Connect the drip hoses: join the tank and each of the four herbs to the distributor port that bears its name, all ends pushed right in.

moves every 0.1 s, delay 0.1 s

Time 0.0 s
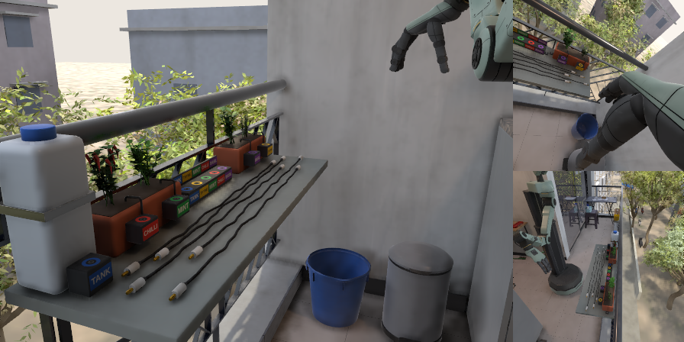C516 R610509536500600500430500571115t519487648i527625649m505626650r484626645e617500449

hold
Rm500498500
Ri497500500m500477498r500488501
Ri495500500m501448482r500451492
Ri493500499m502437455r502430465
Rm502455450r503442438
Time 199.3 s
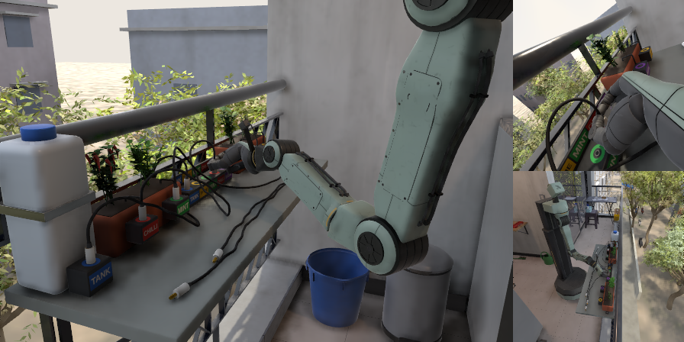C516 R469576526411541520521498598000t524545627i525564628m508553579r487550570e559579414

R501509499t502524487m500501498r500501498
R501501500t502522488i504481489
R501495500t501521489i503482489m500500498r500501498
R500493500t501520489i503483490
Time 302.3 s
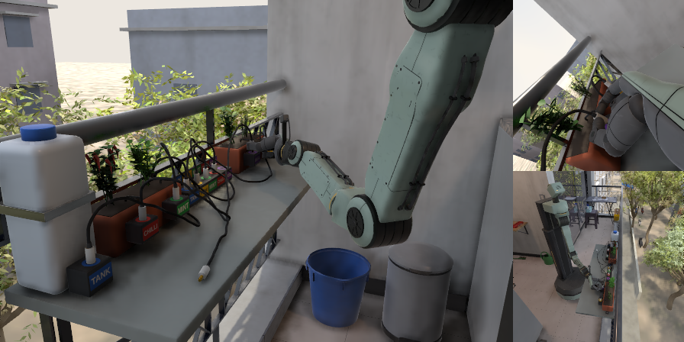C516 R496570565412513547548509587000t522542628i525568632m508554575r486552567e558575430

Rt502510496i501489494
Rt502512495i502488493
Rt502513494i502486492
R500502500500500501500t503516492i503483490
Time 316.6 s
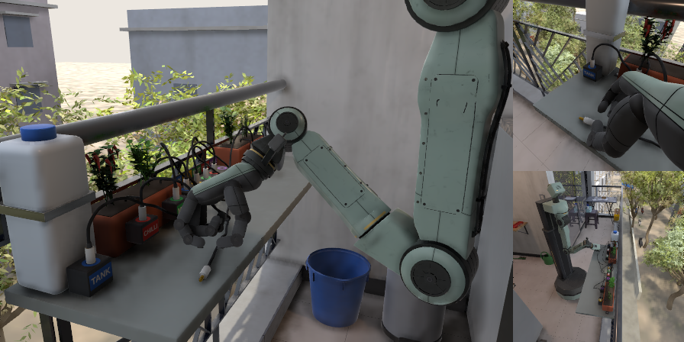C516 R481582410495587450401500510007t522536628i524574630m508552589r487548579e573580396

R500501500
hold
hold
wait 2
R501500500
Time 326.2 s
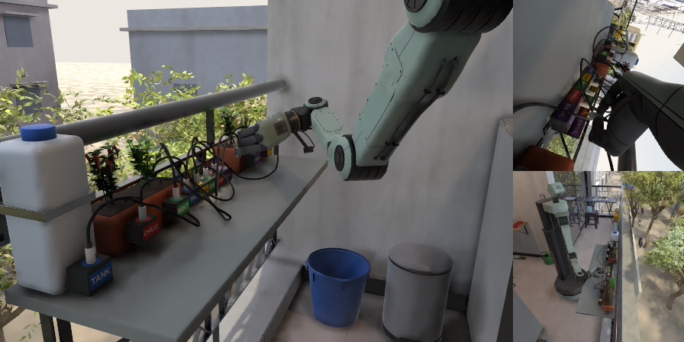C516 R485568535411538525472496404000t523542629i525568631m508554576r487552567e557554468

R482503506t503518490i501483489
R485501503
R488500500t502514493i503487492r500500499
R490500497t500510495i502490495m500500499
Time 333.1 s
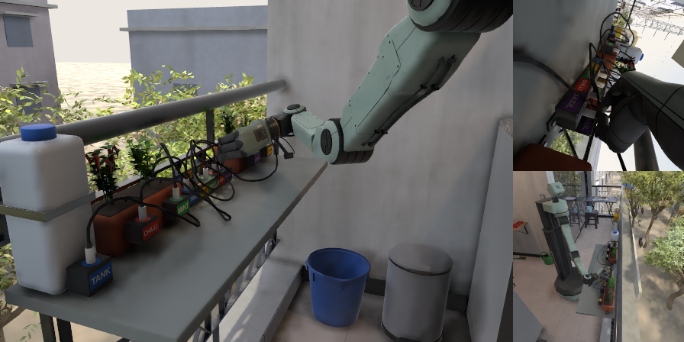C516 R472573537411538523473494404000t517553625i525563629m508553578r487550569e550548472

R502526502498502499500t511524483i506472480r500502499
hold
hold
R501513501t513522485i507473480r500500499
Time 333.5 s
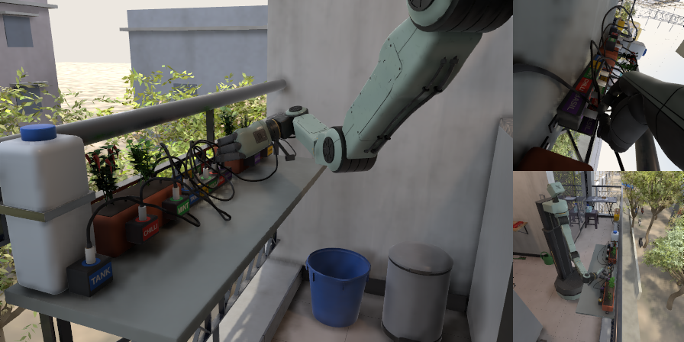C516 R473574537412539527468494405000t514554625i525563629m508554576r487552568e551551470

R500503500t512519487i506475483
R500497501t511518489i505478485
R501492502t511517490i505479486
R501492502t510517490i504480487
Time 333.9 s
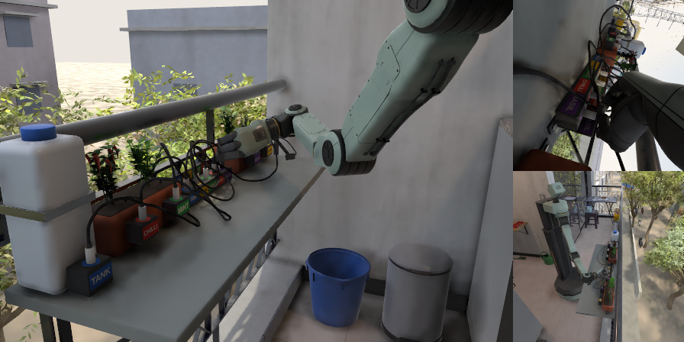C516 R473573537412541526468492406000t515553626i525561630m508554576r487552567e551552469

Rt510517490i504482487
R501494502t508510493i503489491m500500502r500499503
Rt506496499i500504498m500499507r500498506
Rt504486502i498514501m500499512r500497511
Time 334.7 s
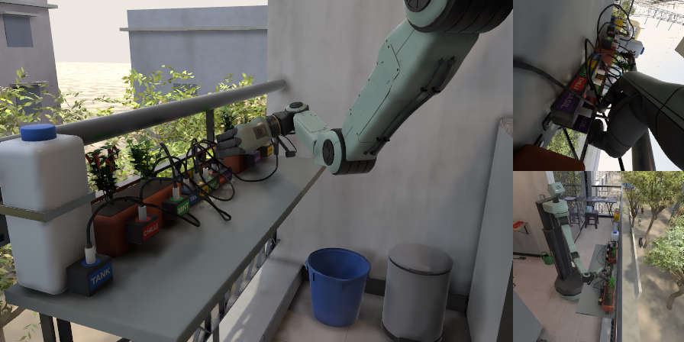C516 R473571537412539527468493405009t523536629i524576630m508552586r487548580e551552469

Rt499502500
hold
Ri500502501
Ri499501501
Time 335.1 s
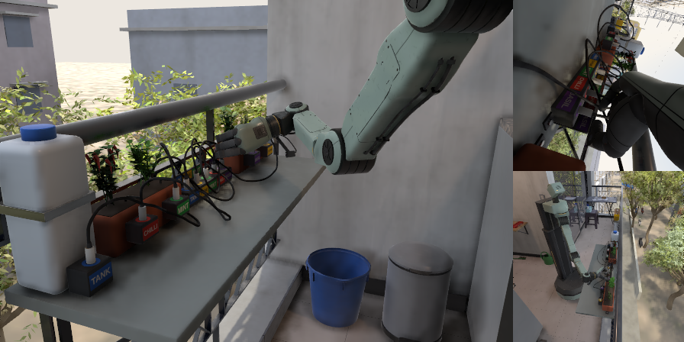C516 R473571538412539527468493405009t522537629i523578630m508552589r487548580e551552469

R500500499
Ri499501501
R500500499i500501501
Ri500500501
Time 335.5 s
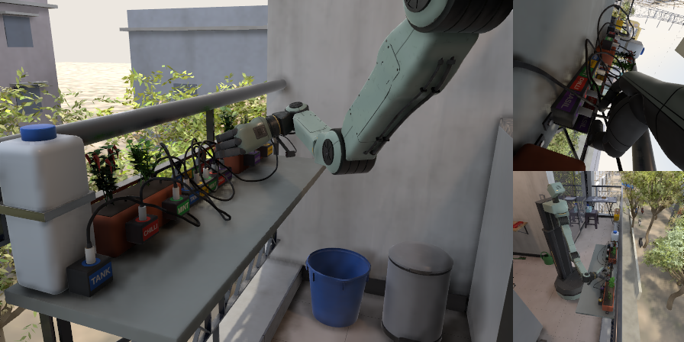C516 R473571537412539527468493405009t522537629i523577631m508552589r487548580e551552469

hold
hold
R500500500
R506500498t500499500
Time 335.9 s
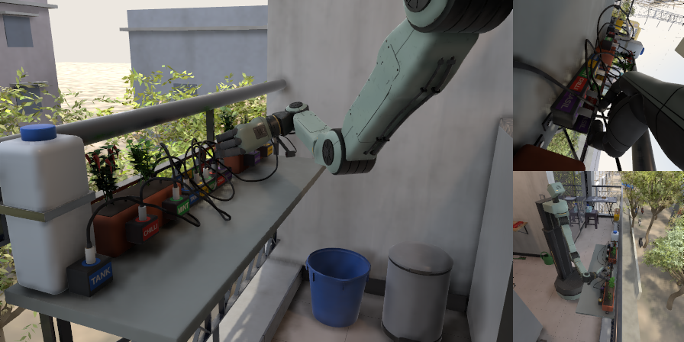C516 R473571537412539527468493405008t522537629i523576631m508552589r487548580e551552469

R519498494i499502500
R526497492499502499500t500496500i499504500
R522497493498506496500t500493500i499506499
R515498495496509493500t500491501i499507499
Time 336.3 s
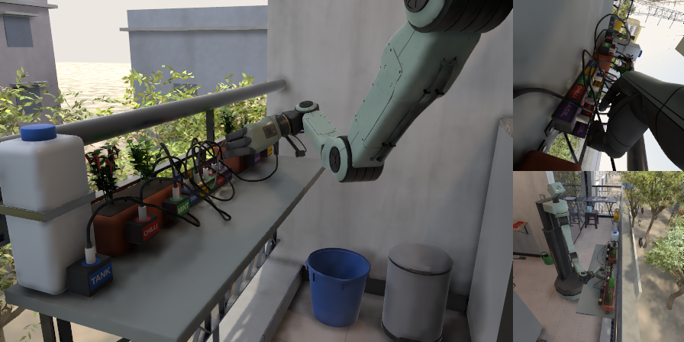C516 R481570535413541528466493406012t522535629i523580631m508552589r487548580e555555466

R513498495495511491500t500494500
R513498495495512490500t500499500i500501500
R512498495494512491500t500498499i500502500
R510497495493513491500t499494501i499505501
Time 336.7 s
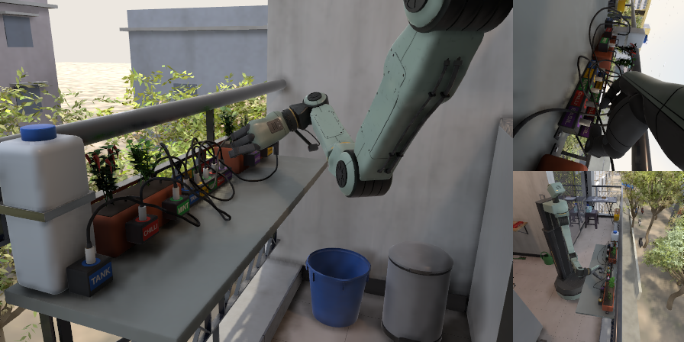C516 R488570533428556540447492416021t522528629i522585630m508552589r487548580e558562458

R508498496493513491500t497491506i498509506
R506498497492512492500t496490512i498510512
R505497498492512493500t498490515i498510516
R504495498492512493500t500491513
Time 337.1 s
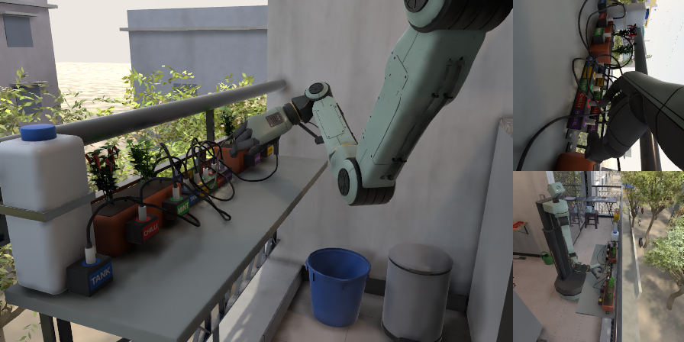C516 R492569532442568545432490427038t519517638i520596641m508552589r487548580e558564455

R503492498491512493500t503492507i500507506
R503489498491512493500t502496502
R502487499491512494500t500497501
R502485499490512495500
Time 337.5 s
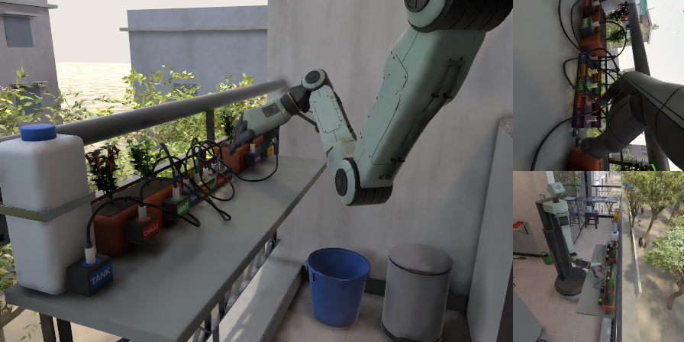C516 R494566531458579544419490442051t521509648i520605650m508552589r487548580e556564454

R502483499490512495500
R502482499490512495500
R501481500490512496500
R500481500489512496500
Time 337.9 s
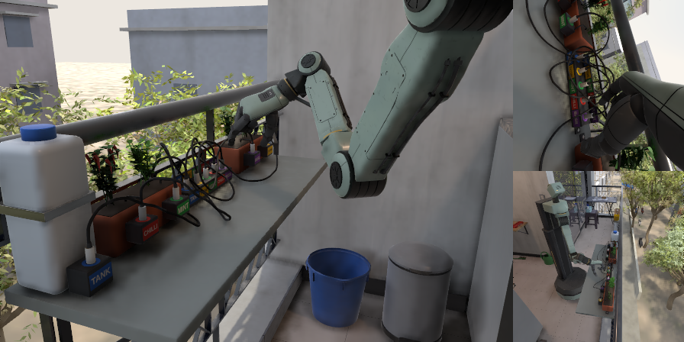C516 R495559530472588538409488460053t520507649i520606650m508552589r487548580e554561458

R500481500489512497500
R501481500490512498500
R501481500489512498500
R501482500489512499500
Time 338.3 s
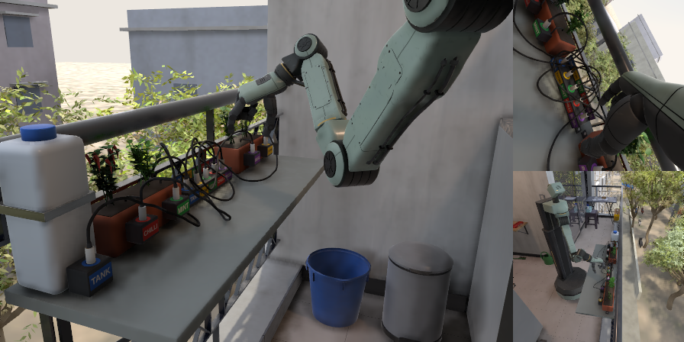C516 R496551530482595527403488480053t520507649i520606650m508552589r487548580e551557463

R500484501489512499500
R500487501489512500500
R500488501489512501500
R501490500490511501500
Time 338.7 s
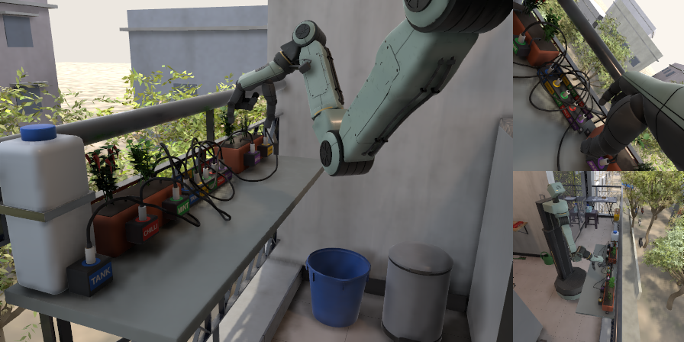C516 R496544530487598513401487501053t520507649i520606650m508552589r487548580e550552468

R501492500491510501500
R500495500493508501500
R500498500
hold
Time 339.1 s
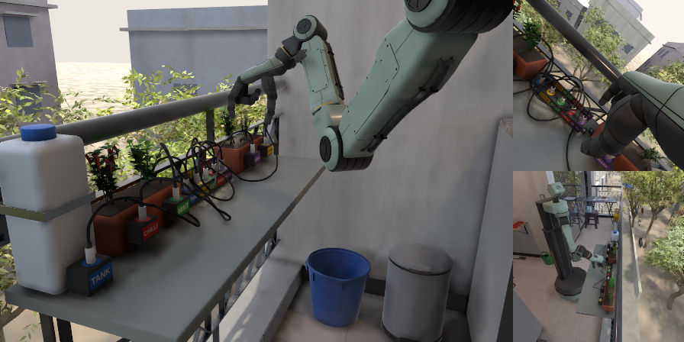C516 R496541529486599502402486516053t520507649i520606650m508552589r487548580e550550470

hold
hold
hold
hold
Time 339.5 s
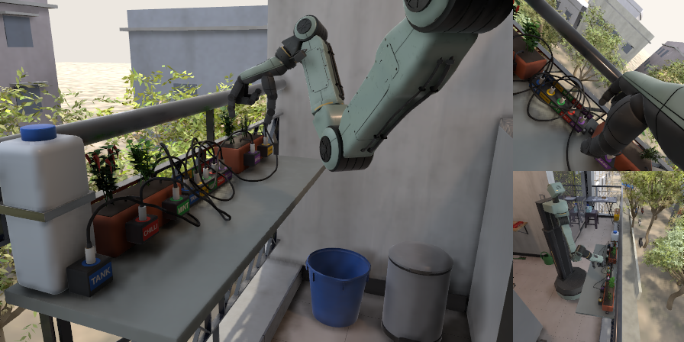C516 R496541529486599503402486516053t520507649i520606650m508552589r487548580e550550470

hold
hold
hold
hold
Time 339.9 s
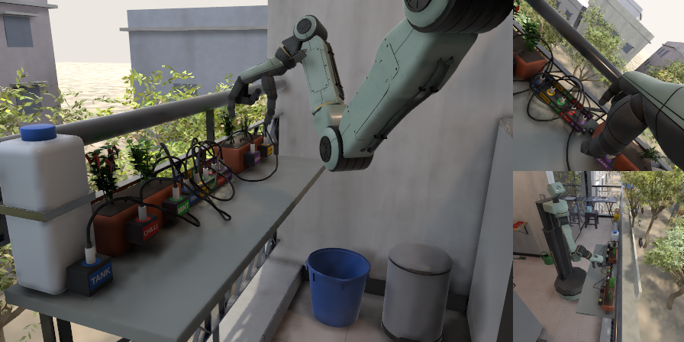C516 R496541529486599503402486515053t520507649i520606650m508552589r487548580e550550470

done
